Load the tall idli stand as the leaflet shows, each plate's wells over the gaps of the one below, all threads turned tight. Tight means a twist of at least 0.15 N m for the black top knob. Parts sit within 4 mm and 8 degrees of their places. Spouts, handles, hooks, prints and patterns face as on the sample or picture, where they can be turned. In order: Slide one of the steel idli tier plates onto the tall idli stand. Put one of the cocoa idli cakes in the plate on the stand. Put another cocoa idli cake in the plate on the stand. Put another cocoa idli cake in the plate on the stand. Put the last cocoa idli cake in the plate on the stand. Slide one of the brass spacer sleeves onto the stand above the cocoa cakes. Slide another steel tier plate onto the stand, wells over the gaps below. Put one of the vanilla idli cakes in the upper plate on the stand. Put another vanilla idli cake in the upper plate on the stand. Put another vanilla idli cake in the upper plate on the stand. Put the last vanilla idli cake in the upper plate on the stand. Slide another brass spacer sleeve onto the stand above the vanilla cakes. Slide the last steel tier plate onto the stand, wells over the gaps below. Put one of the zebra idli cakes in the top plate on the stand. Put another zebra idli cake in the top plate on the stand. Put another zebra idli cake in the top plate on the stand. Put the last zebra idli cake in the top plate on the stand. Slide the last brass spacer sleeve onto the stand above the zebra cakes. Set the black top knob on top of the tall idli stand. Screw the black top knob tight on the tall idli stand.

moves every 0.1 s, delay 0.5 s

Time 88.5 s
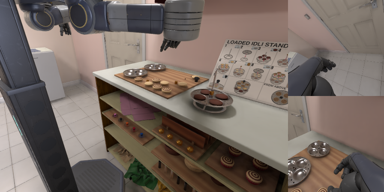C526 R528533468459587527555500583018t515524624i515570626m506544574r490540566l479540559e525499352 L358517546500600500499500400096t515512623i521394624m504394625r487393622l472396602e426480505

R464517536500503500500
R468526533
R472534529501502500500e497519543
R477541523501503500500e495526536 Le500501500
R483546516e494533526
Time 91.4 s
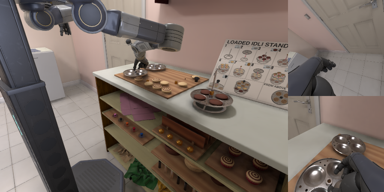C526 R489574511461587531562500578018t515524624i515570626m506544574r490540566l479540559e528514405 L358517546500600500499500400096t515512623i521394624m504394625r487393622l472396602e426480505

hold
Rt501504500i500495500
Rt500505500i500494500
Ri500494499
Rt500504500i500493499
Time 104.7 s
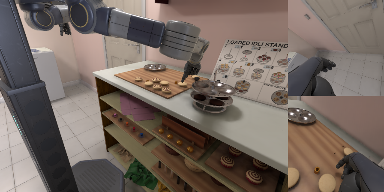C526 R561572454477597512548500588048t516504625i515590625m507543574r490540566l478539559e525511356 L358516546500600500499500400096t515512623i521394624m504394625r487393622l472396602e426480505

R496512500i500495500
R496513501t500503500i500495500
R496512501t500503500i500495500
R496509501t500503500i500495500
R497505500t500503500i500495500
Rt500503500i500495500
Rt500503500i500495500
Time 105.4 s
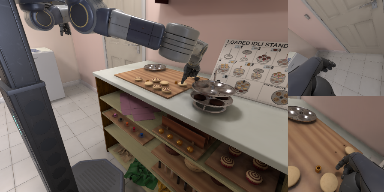C526 R561575454477597512548500588043t515507625i515586625m507543574r490540566l478539559e525514356 L358517546500600500499500400096t515512623i521394624m504394625r487393622l472396602e426480505

Rt500504500i500495500
Rt500501500i500498500
Rt501505499i501495499m500500498r500500498l501500499
Rm500500497r500500497l501500497
Rt501507499i501494499m500500497r500500497
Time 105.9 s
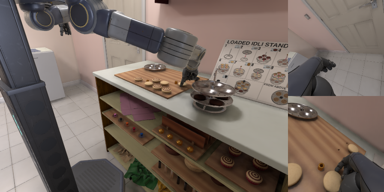C526 R559580455477597512548500588034t515511625i515577625m507543574r490540566l478539559e524516357 L358517546500600500499500400096t515512623i521394624m504394625r487393622l472396602e426480505

Rm500500497r500500497l500500497
R499498500m500500497r500500497
R499490500m500500497l500501498e502493500
R499480499e504487500
R500467497m500501498r500501499e503482496
R501456495e503478495
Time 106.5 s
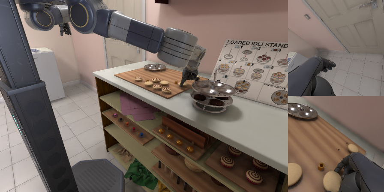C526 R559580455477597512548500588031t515513624i516574625m507543571r490540563l479539557e524516357 L358517546500600500499500400096t515512623i521394624m504394625r487393622l472396602e426480505

R504450489t500506500i500494499r500501499l500501499e501474491
R507450482e498476488
R511455474e496481487
R515461466499500501500e494485486
R519469459e494488487
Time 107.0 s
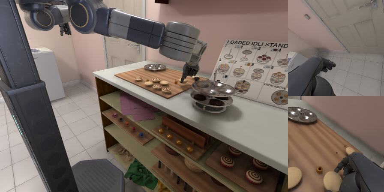C526 R560572455478597512548500588030t515514624i516574625m507544567r490540560l479540554e525511356 L358517546500600500499500400096t515512623i521394624m504394625r487393622l472396602e426480505

R521477456498500501500e493490487
R521482453498500501500e493494488
R522484452e494495490
R522486452499500501500
R522487452498500501500
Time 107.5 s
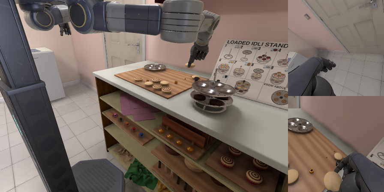C526 R565547443477597512548501588029t515514624i515573625m507545566r490541560l478541553e523499348 L358517546500600500499500400096t515512623i521394624m504394625r487393622l472396602e426480505

R522487452498500501500
R521490454498500501500e502492503
R517507461e502499503
R513526470e502510503
R507542483499500500500
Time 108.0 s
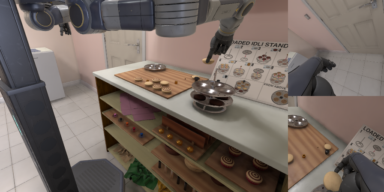C526 R577537417476597509548503588029t515515624i515573625m507545566r490541559l478541553e519496341 L358516546500600500499500400096t515512623i521394624m504394625r487393622l472396602e426480505

R501548495
R498543500
R498533501
R498522500e502508503
R498514500
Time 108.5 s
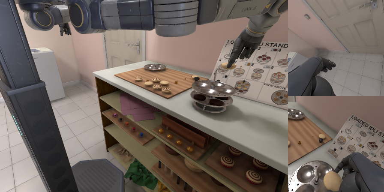C526 R588539395474596508548506588029t515515624i515573625m507545566r490541559l478541553e519496341 L358517546500600500499500400096t515512623i521394624m504394625r487393622l472396602e426480505

hold
R499501500
hold
hold
R498500501i500496500
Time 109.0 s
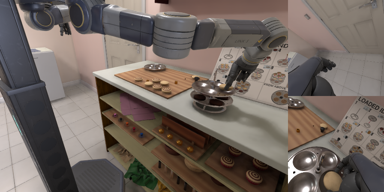C526 R588560393474596507548507588029t515515624i515573625m507545566r490541559l478541553e518507342 L358516546500600500499500400096t515512623i521394624m504394625r487393622l472396602e426480505

Rt500501500i500499500
R499499501t500499500i500501500
R499497500t500498500i500502500
R499494500t500496500i500503500
R498492500t500495500i500504500
R498487500t500489500i500514500m500499503r500500502l500500502
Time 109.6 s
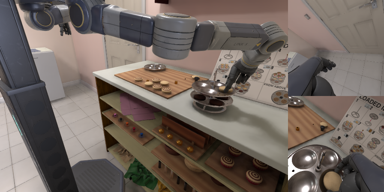C526 R588562393474596507548507588028t515515624i515573625m507545566r490541559l478541553e518507342 L358516546500600500499500400096t515512623i521394624m504394625r487393622l472396602e426480505

R498481501t500492500i500513500m500499505
R493473506500499499500m500500506l501498503
R485469514499498497500i500503500m500500504r500500502l501498503
R475480524498497493500m500500503r500500502l501499503e489489484
R466496534498495490500i500501500r500500502l500500502e488496484
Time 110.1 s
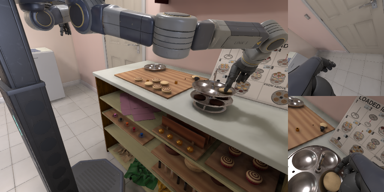C526 R588560394474596507548507588034t515511624i515577625m507545566r490541559l478541553e518507342 L358516546500600500499500400096t515512623i521394624m504394625r487393622l472396602e426480505

R462505538498494490500r500500502l500500502e490500488
R462507539498494490500r500500502e493499492
R463508539498495490500e497499497
R463509539498495490500r500499501e501498501
R463509538499494490500e505494505
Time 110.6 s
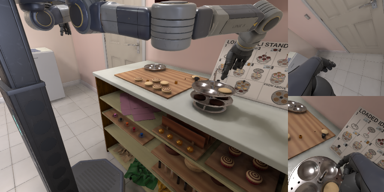C526 R583548400480598504546506589049t515503624i515590625m507544573r490541563l479539558e516501338 L358516546500600500499500400096t515512623i521394624m504394625r487393622l472396602e426480505

R463508538499494490500
R463508538498495490500
R463508538498495490500
R463509538498495490500
R463509538498495490500e521501532
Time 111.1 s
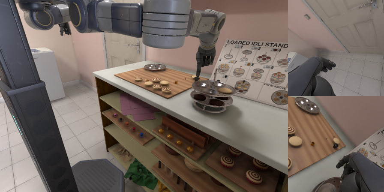C526 R564553421499600498537502593049t514503624i515590625m507544574r490541566l479539560e512500334 L358516546500600501499501400096t515512623i521394624m504394625r487393622l472396602e426479505

R463510537498494489500
R465513536498494489500
R472520530498495489500
R479526521498495490500
R487524511499496492500
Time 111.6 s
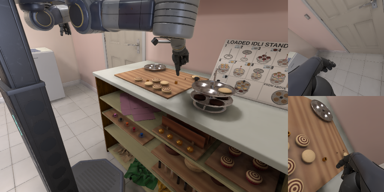C526 R547557440516599495528500596049t514503624i515590625m507544574r490540566l479539560e520497343 L358516546500600500499500400096t515512623i521394624m504394625r487393622l472396602e426480505

R495517503500498495500e500512511
R499509500500499498500
hold
hold
R499499499
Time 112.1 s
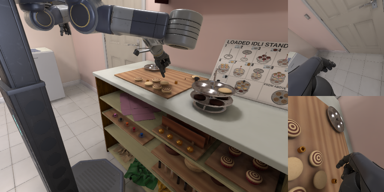C526 R530567460537593494517500599049t514503624i515590625m507544574r490540566l479539560e529507363 L358517547500600500499500400096t515512623i521394624m504394625r487393622l472396602e426480505

R499500499t500505500i500495500
R501504499
R504508498t500505500i500494500
R505511498t500505500i500495500
R506512498t500505500i500495500
R505511498t500504500i500495500
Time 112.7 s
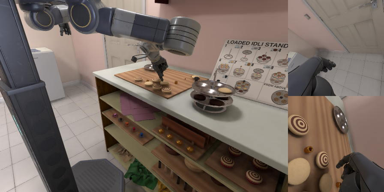C526 R529572462542591494515500599049t514503624i515590625m507544574r490540566l479539560e529510365 L358517546500600500499500400096t515512623i521394624m504394625r487393622l472396602e426480505

R503509498t500504500i500495500
R502505498t500504500i500495500
R500501499i500495500
Rt501501500i501498500
Rt501505500i501495500m500500497r500501498l500500498
